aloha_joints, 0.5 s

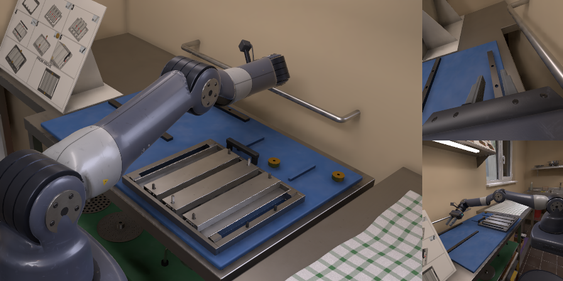R joints -11 87 11 59 77 88, 734 327 63, -2 85 -53, 100 2 0, 36. Torso joints 522. Base. Camera -200 -623 694, 60 61 -51, 73 -68 5
[-0.200, 1.511, 0.198, 1.031, 1.347, 1.542, 0.32, 0.522, 0.000, 0.000, 0.000]

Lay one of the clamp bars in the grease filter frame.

[-0.203, 1.557, 0.186, 1.034, 1.323, 1.508, 0.32, 0.522, 0.000, 0.000, 0.000]
